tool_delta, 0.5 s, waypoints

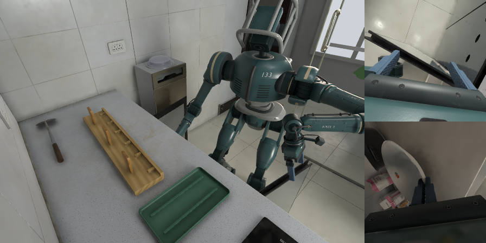R -184 996 791, -39 71 -58, 40 70 59, 3. L 448 664 575, 25 94 -23, -64 -2 -76, 110. Base. Camera 1057, -2 58 81, 100 3 0

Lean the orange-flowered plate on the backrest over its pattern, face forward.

R426543327456465462497 L500500500 B500500500
